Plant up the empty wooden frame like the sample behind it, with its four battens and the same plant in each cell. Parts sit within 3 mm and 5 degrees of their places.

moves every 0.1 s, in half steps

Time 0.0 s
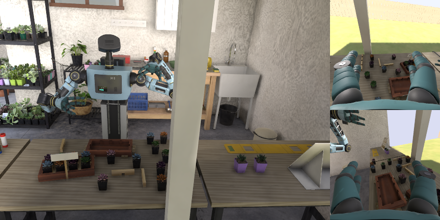C524 R376652600599507486485512402112t519434631i519566631m481566631r481434631e304686672 L481607621490529405401491508112t519566631i519434631m481434631r481566631e526653692

R499498502 L499498502
B501504495
B504514483
L501500503 B509528465
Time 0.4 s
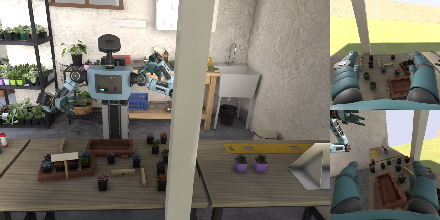C524 R374652600598507483482512402112t519434631i519566631m481566631r481434631e305686673 L480606619487529405401492511112t519566631i519434631m481434631r481566631e528653689

B513541449
B517550437
B519556431
R500500502 B520557429
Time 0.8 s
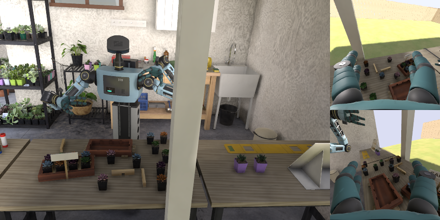C524 R375652599594507468467512406112t519434631i519566631m481566631r481434631e317685683 L483607601472529408404491526112t519566631i519434631m481434631r481566631e540653662

B518554432
B516546441
B512536454
B507523470
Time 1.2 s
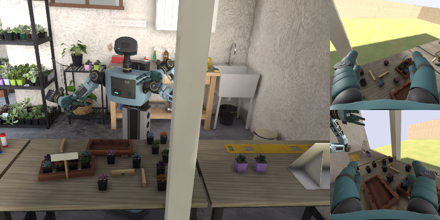C524 R375652598587507451451512414112t519434631i519566631m481566631r481434631e332686692 L481607580456529415410491543112t519566631i519434631m481434631r481566631e548653632

B503510487
hold
hold
hold
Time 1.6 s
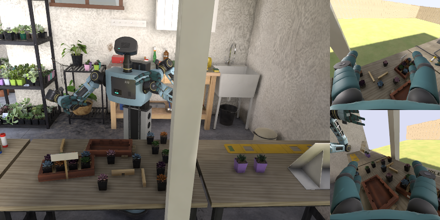C524 R373652599586507450450512414112t519434631i519566631m481566631r481434631e334686693 L479607580455529416411492544112t519566631i519434631m481434631r481566631e548653628

hold
hold
hold
hold
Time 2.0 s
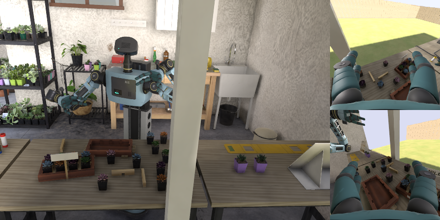C524 R374652598586507450450512414112t519434631i519566631m481566631r481434631e334686692 L480607579455529416411491544112t519566631i519434631m481434631r481566631e548653628

L500500502t500499500i500501500m500501500r500499500
L507510490502500500500t500497501i500505502m500505502r500495502
L517522477504498500500t500492503i500512504m500512504r500488504
L528540466506496500500t500497501i500505502m500505502r500495502
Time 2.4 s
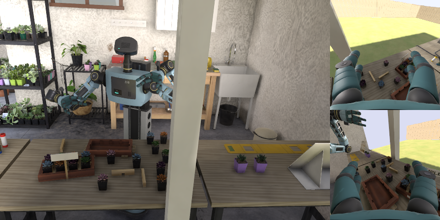C524 R374652599586507450450512414112t519434631i519566631m481566631r481434631e334686692 L481609577455530416411491544105t519561633i519440633m481440633r481560633e547655628

L534554462508494498500t500490502i500515503m500515503r500485503
L538564464510492495500t500500498i500498497m500498497r500502497
L538566466512492495500t500500498i500497497m500497497r500503497
L536566470514490495500t500501498i500495497m500495497r500505497
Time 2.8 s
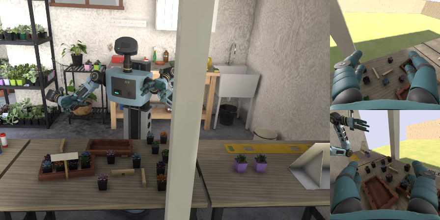C524 R374652599586507450450512414112t519434631i519566631m481566631r481434631e334686692 L488620570459536416409490540101t519559632i519442632m481442632r481558632e544666630

L534568472516490495500t500498500i500502500m500502500r500498500
L534568472518488495500t500485502i500522502m500522502r500478502
L534568472518488495500t500496499i500503499m500503499r500497499
L534566470518488495500t500498499i500500498m500500498r500500498
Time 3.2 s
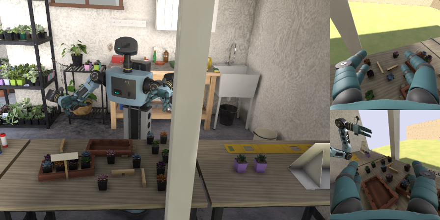C524 R374652599586507450450512414112t519434631i519566631m481566631r481434631e334686692 L494632565465545418406489533083t519550632i519451633m481451633r481549633e542673633

L536566468518488495500t500499499i500501499m500501499r500499499
L536566466520488495500t500485501i500522500m500522500r500478500
L538568464520488495500t500496500i500504500m500504500r500496500
L538568462520488495500t500497500i500504500m500504500r500496500
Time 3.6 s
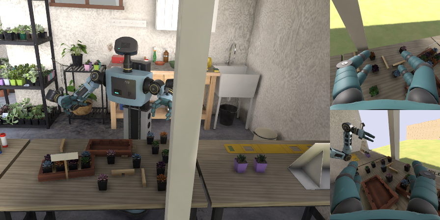C524 R374652599586507450450512414112t519434631i519566631m481566631r481434631e334686692 L500644558472555421404488525068t519544632i519459632m481459632r481541632e542676637

L538568462520486495500t500502499i500495499m500495499r500505499
L538566462522486495500
L538566464522486493500t500497499i500501499m500501499r500500499
L538566464522486493500t500495500i500509499m500509499r500491499
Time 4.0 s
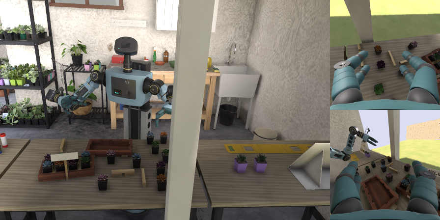C524 R374652599586507450450512414112t519434631i519566631m481566631r481434631e334686692 L507656551480566427402488516070t519543631i519457631m481457631r481543631e543675638

L538568464520486493500t500496500i500503500m500503500r500497500
L538566462520486495500t500494500i500508500m500508500r500492500
L538566462520486495500t500486499i500517498m500517498r500483498e503488488
L538566464520486495500t500497500i500505500m500505500r500495500
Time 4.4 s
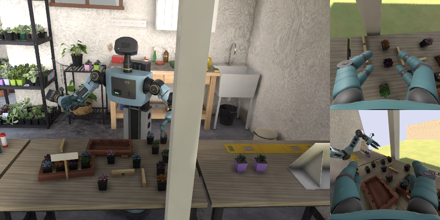C524 R374652599586507450450512414112t519434631i519566631m481566631r481434631e334686692 L514668545488575435401490507047t519533631i519469631m481469631r481531631e544673637

L538566464520486495500t500491499i500513498m500513498r500487498
L538566462520488495500t500503500i500494500m500494500r500505500
L538566462520488495500t500499500i500497500m500497500r500503500
L538566462518488495500
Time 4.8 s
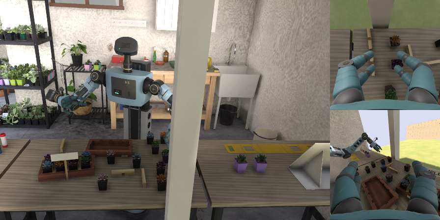C524 R374652599586507450450512414112t519434631i519566631m481566631r481434631e334686692 L520680538495583444400493499047t519532631i519469631m481469631r481531631e544670634

L538566462516488495500i500500501m500500501r500500501e492486472
L538568464516488495500t500495499i500508499m500508499r500492499e486492471
L536568464516490495500t500496500i500504500m500504500r500496500e480496467
L534568464514490495500t500493499i500510498m500510498r500490498
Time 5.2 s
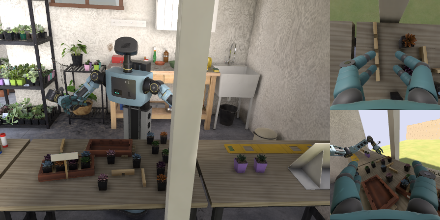C524 R374652599586507450450512414112t519434631i519566631m481566631r481434631e334686692 L527693531500588453400496492039t519528630i519473631m481473631r481527631e543668629

L532568466514492495500t500486497i500521494m500521494r500479494
L530570468512492495500t500498500i500503500m500503500r500497500
L528570470512492497500t500492498i500512497m500512497r500488497
L525562474508494498500t500503502i500492503m500492503r500508503
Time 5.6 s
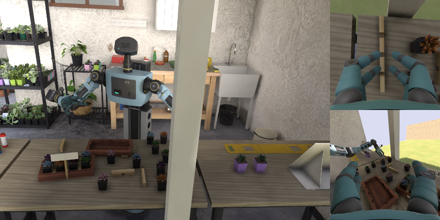C524 R374652598586507450450512414112t519434631i519566631m481566631r481434631e334686693 L533705526504592460401499487018t519520629i519485628m481485628r481515628e538668624

L519550479506496498500
L509530489
hold
hold
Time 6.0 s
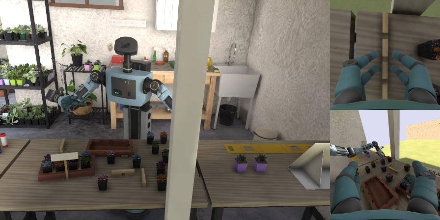C524 R374652598586507450450512414112t519434631i519566631m481566631r481434631e334686693 L535711523506592462401500485029t519523631i519478631m481478631r481522631e535668621

L498498502
hold
L498500500
L498512500
L498524502i500501500m500501500r500499500
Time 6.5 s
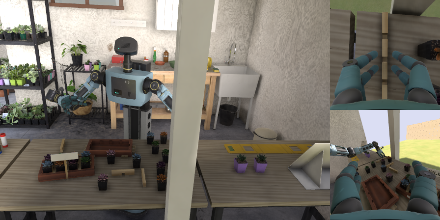C524 R374652598586507450450512414112t519434631i519566631m481566631r481434631e334686692 L535711523506592462401500486029t519523631i519477631m481477631r481523631e535669620

L500536502t500496499i500506499m500506499r500494499
L500538504t500497500i500503500m500503500r500497500
L500536502t500495499i500508498m500508498r500492498
L498532502t500499501i500500501m500500501r500500501e488516501
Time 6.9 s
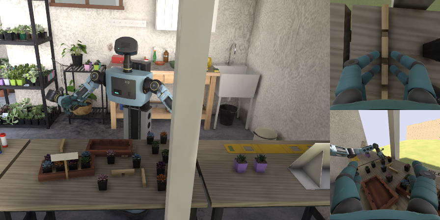C524 R374652598586507450450512414112t519434631i519566631m481566631r481434631e334686692 L535718523506592462401500486022t519519630i519481630m481481630r481519630e534670621

L498520502t500495499i500508498m500508498r500492498
L498510504t500501501i500497501m500497501r500503501
hold
Lt500497501i500502501m500502501r500498501
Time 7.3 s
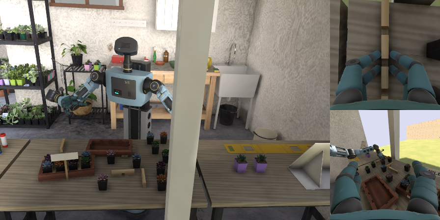C524 R374652598586507450450512414112t519434631i519566631m481566631r481434631e334686692 L535721523506592462401500486019t519518631i519483630m481483630r481517630e533672621

Li500503501m500503501r500497501
L500498502t500495500i500504500m500504500r500496500
Lt500494500i500505500m500505500r500495500
Lt500499500i500503500m500505500r500495500
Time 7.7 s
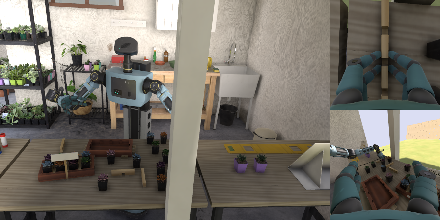C524 R374652599586507450450512414112t519434631i519566631m481566631r481434631e334686692 L535721523506592462401500486012t519513632i519485631m481485631r481514631e533672621

Lt500496498i500505498m500505498r500496498
Lt500489495i500516493m500515493r500485493
Lt500482492i500525487m500525487r500476487
Lt500481491i500528485m500527485r500473485
hold
